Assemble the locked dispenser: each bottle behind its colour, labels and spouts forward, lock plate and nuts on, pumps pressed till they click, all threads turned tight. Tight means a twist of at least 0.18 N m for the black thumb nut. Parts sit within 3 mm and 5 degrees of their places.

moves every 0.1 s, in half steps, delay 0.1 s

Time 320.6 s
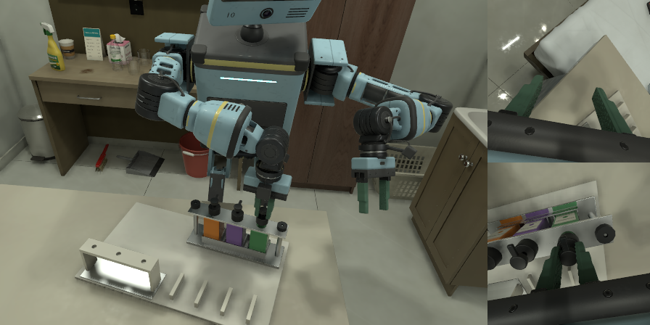C536 R522662417499600497595500469020e452595446 L589643404507582443416475453070e646612481

R502502502504500499500
R502502502502500498500
hold
hold
R500506500
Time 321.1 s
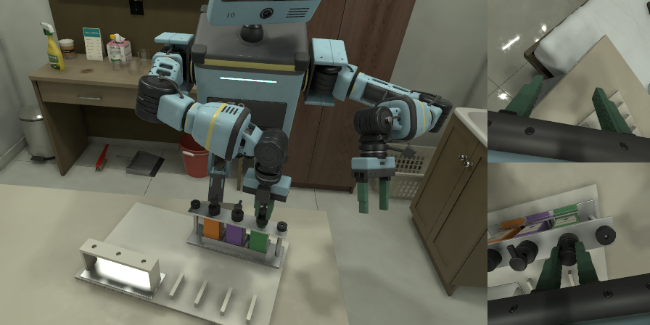C536 R522662417500600500595500469020e452596446 L589643404507582443416475453070e646612481

R500514500
R500518500
R500518500
R500520500
R500526500
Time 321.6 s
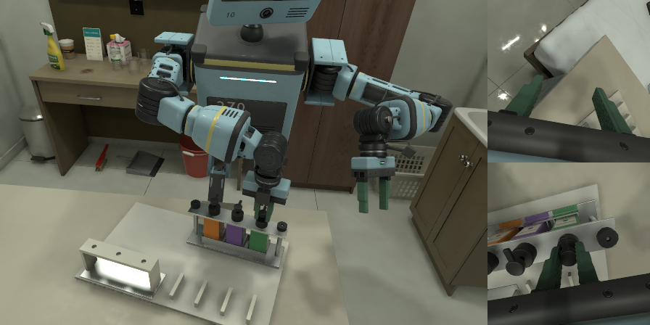C536 R522665417501600500595499469020e452597446 L589643404507582443416475453070e646612481

R500528500
R500530500
R500522500
R500512500
R502502502
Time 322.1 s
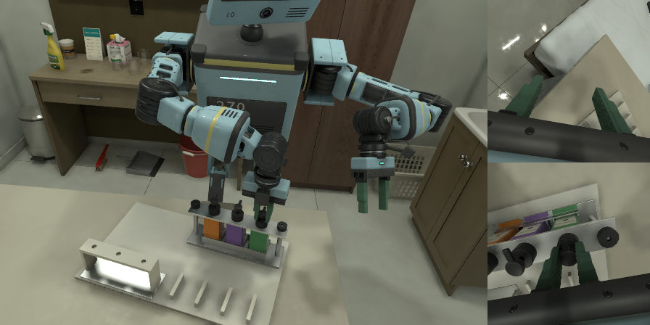C536 R522665417501600500595499469020e452598446 L588643404507582443415475453070e646612481

R502494502
R502492502
hold
hold
hold
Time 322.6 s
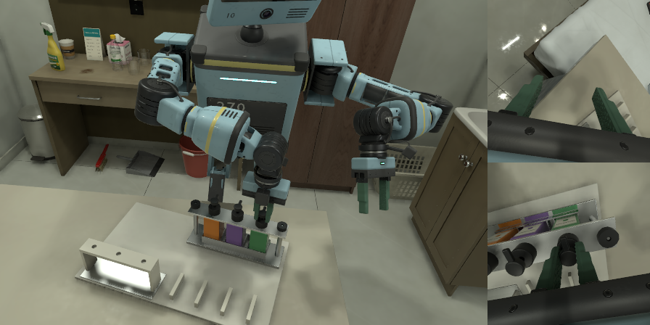C536 R522665417501600500595499469020e452597446 L589643404507582443416475453070e646612481

R502492502502500500516
hold
R500494500500500502500
hold
R498500500
R500488500
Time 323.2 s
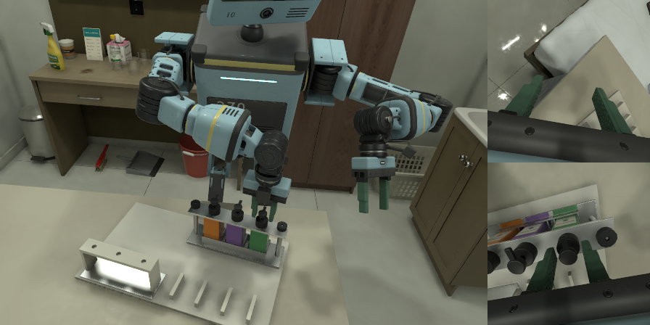C536 R523664417500600500595500469036e452597446 L589643404507582443416475453070e646612481

R498470500
R493450503495500495500e479462504
R485436505486500491500e456450507
R470436508473500484500
R459444512460500475500
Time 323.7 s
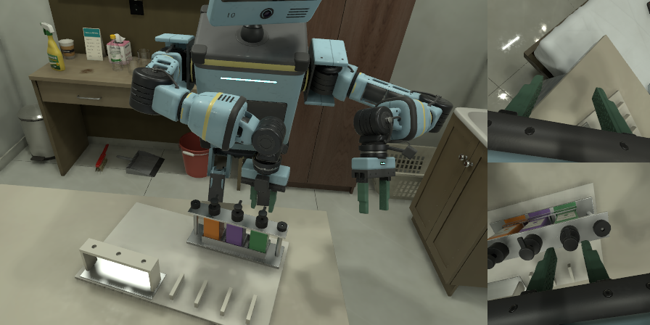C536 R521654418503600495595495469036e447590447 L589643404507582443416475453070e646612481

R450450516453500470500
R447452520452500468534
R457464520461500474500
R472476515473498482500
R489488506487498491500
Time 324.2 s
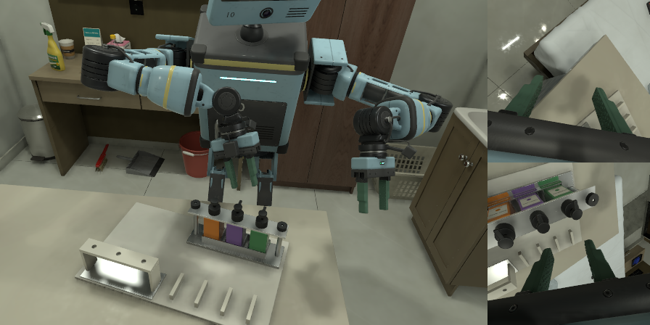C536 R508640422528586457589460478052e418581455 L588643404507582443415475453070e646612481

R498496502496500497500
R500500500
hold
hold
hold
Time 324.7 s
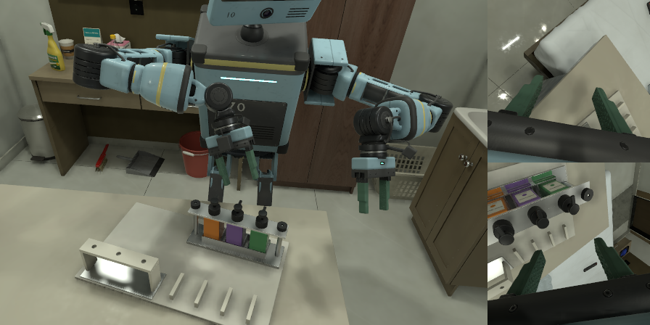C536 R507639423532582452587455481070e414582456 L589643404507582443416475453070e646612481

hold
hold
hold
hold
hold
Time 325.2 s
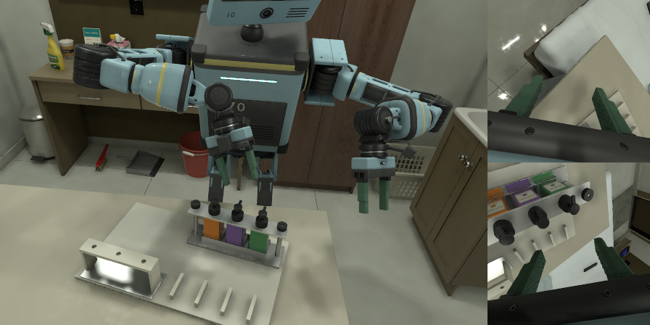C536 R507639423531582452587455481070e414582456 L589643404507582443416475453070e646612481

done
